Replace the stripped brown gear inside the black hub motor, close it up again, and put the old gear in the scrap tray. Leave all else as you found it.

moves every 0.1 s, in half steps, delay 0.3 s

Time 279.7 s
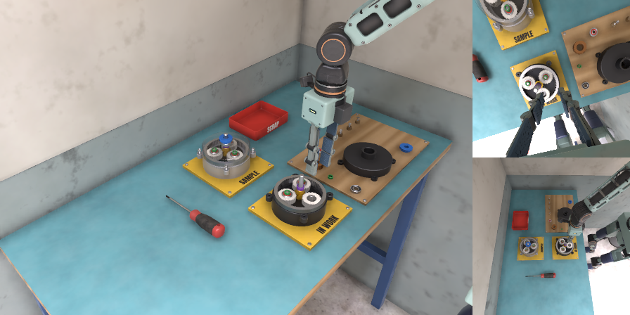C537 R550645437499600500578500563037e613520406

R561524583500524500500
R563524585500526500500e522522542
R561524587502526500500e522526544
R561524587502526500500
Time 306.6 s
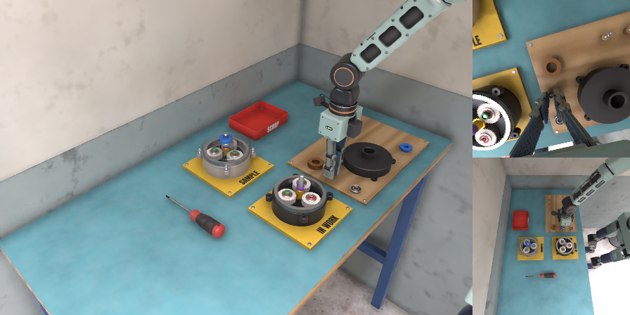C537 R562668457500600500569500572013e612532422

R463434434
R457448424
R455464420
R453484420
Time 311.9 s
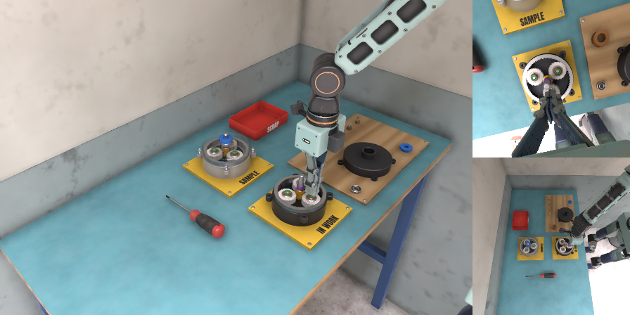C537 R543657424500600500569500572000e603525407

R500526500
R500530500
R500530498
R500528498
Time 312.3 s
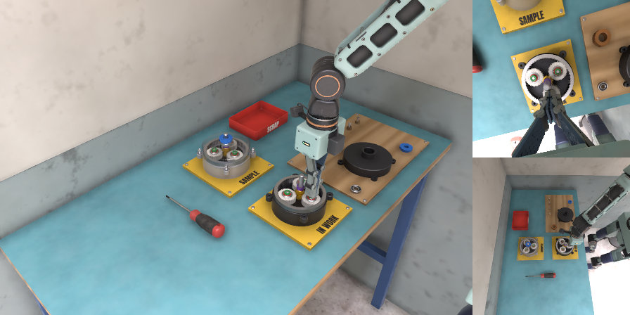C537 R543659424500600500569500572000e602525408

R500520498
R500514498
R500508498
R500504498
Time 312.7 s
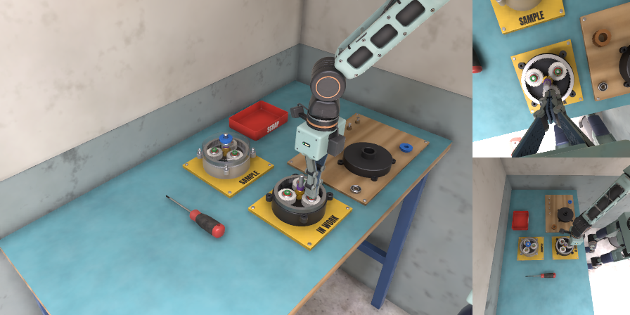C537 R543659424500600501569500572000e602526408

hold
hold
R500502498
R500498498
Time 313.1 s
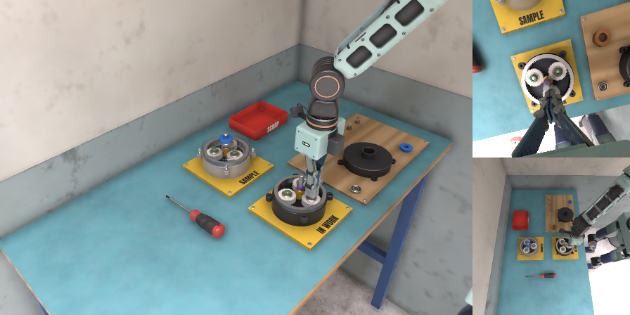C537 R543659424500600500569500572000e602525408

R500494498
R500492500500500500523
R500494500
hold
R500500500
hold
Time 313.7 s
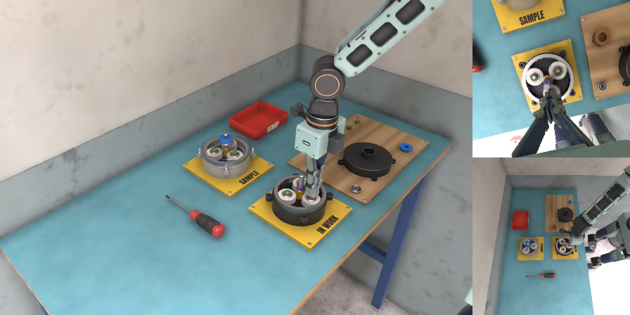C537 R543658424500600500569500572000e603525407

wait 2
R500502500
R500504500
R500508500
R500508500
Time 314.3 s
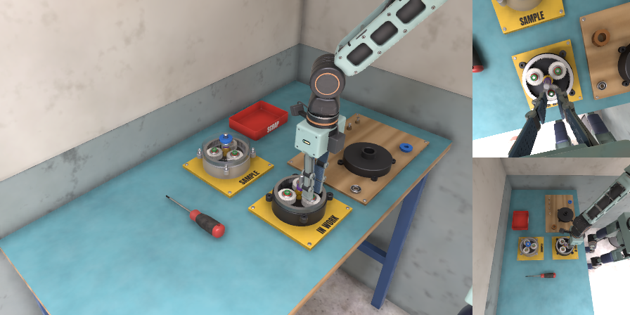C537 R543658424500600500569500572023e603525407

R500506500
R500506500
hold
hold
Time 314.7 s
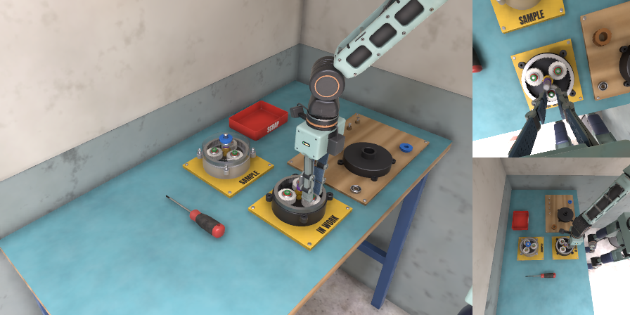C537 R543659424500600500569500572023e602525408

R500500500500500500477
hold
hold
hold
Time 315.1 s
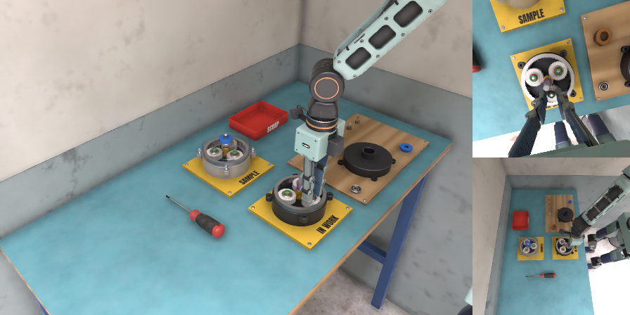C537 R543660424500600500569500572023e602526408

hold
hold
hold
hold
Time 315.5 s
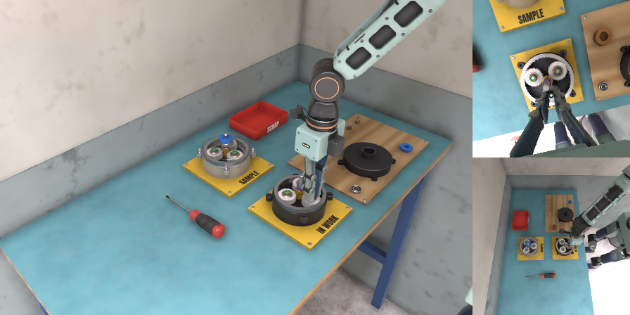C537 R543660424500600500569500572013e602526408

R500498500
hold
hold
R500496500
hold
R500494500
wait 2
R500496500500500500510
R500498500
R500500500
hold
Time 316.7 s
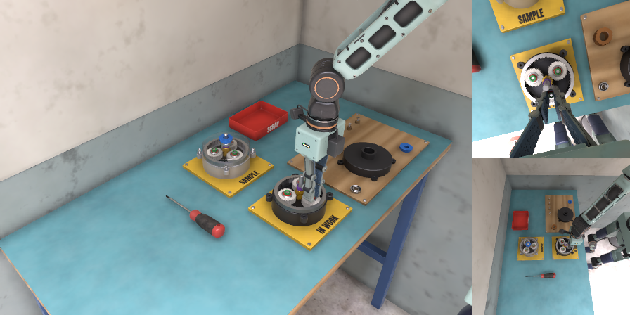C537 R543660424500600500569500572013e602526408

hold
hold
hold
hold
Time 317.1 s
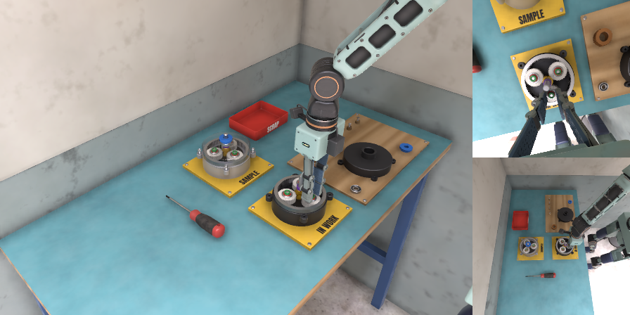C537 R543659424500600500569500572023e602526408

R500490500
R500476500
R504454502
R508438506500500500531
R524442524
R542460544
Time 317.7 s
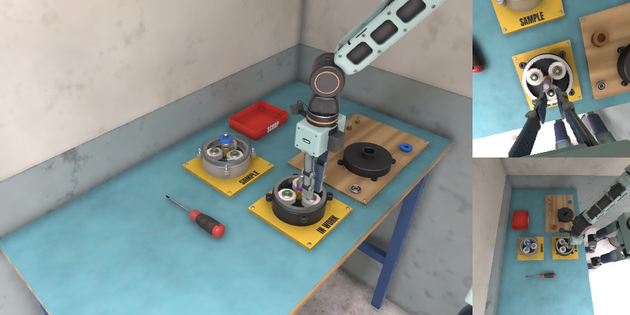C537 R543654424500600500569500572023e605523406

R559486563e544492512
R569506573
R573518577
R573522577
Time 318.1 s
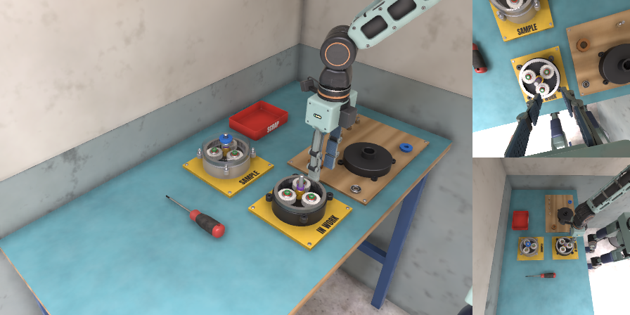C537 R552645433500600500569500572054e614519404

R573524575
R575526579
R573526577
R573526575
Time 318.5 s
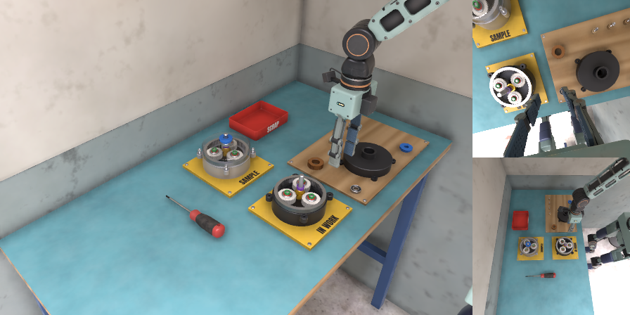C537 R567650449500600499569501572054e620521410

R569526571e534522540
R565526567
R546520552
R530514532
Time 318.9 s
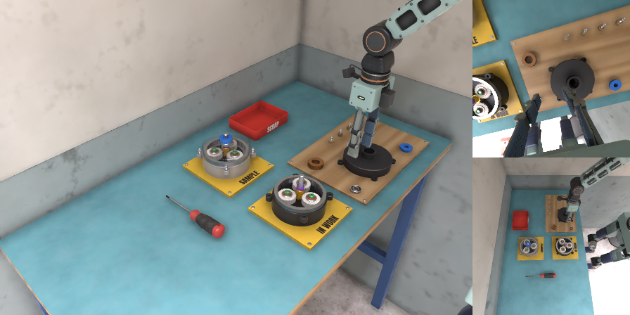C537 R583655466500600499569501572054e627526419

R512506512
hold
hold
R500500500
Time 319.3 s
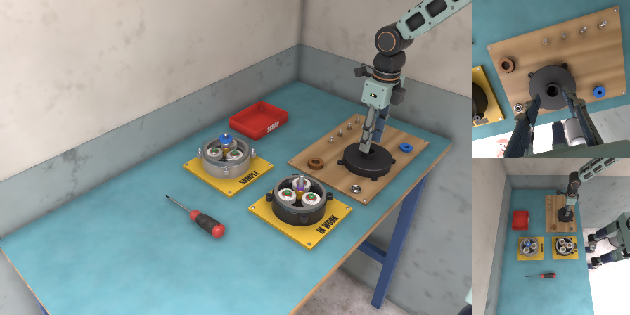C537 R590659474500600499569501572054e631529423

hold
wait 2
R498504500
R498510500
R500520502500498500500
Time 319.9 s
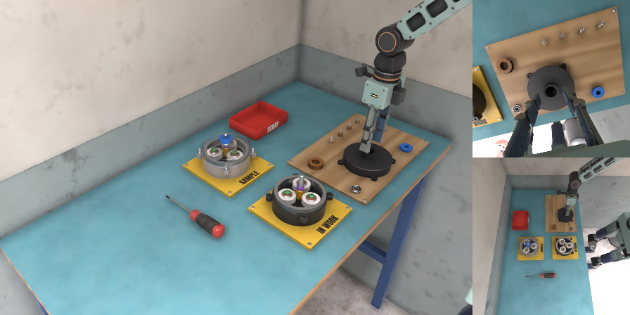C537 R590659474500600500569500572054e631529423

R502526502
R502526502
R500522500
R498514500
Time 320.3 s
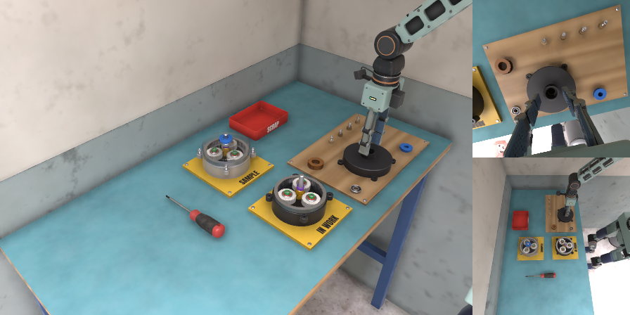C537 R590663474500600500569500573054e630531425

R498508500
R500504500
hold
hold
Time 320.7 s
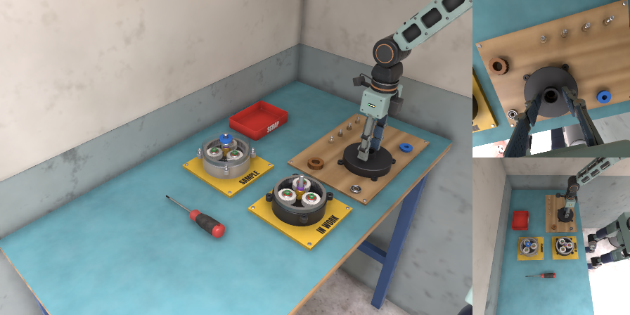C537 R590666474500600500569500573054e629532427

R500498500500500500460
R500500500500500500460
R500500500500500500460
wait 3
R500500500500500500460
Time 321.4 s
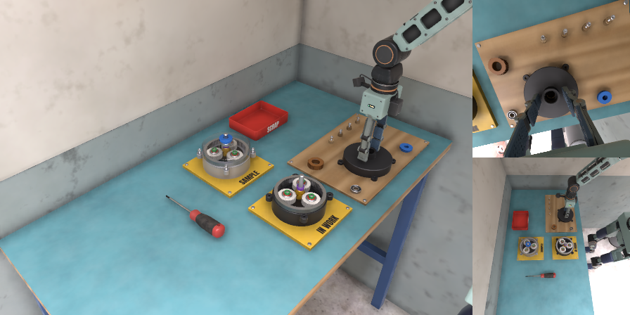C537 R590666474500600500569500573054e629532427

R500500500500500500460
hold
hold
hold
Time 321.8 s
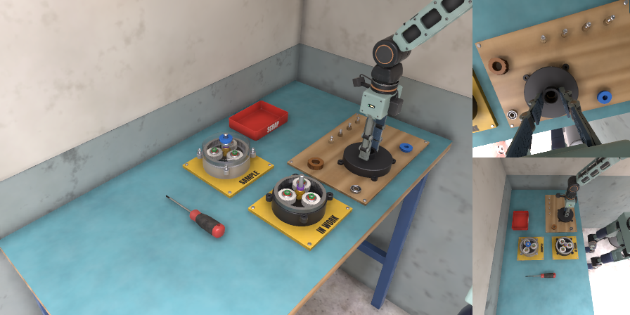C537 R590666474500600500569500573040e629532427

hold
R500492500
R500480500
R498456498
R492436494
R476428480
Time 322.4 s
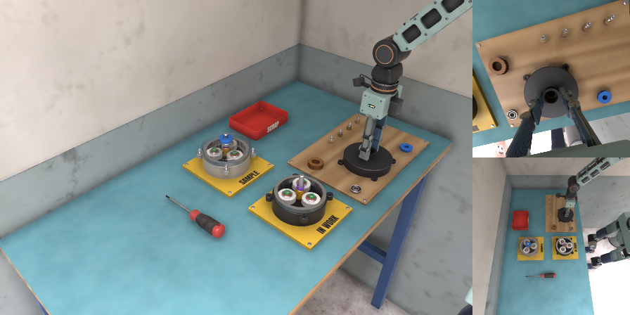C537 R590665474500600500569500573039e629531426

R456434464
R436444447
R423456435
R417462431e474484466
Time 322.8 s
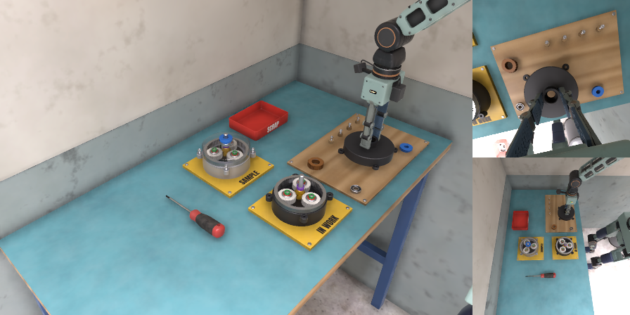C537 R587652471500600500569500572039e629524418

R417464431e476488470
R419466431
R417468433
R415476431
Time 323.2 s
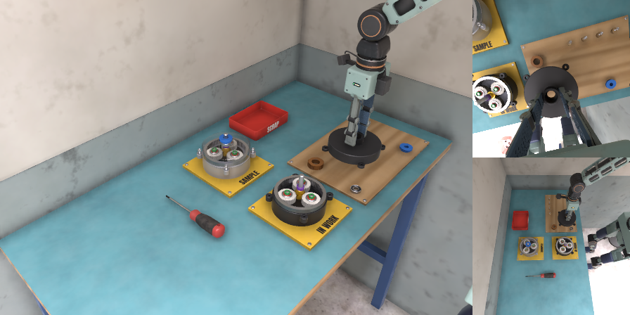C537 R570643457500600500569500573039e623520410

R417488431
R419500431
R425512439
R446536456
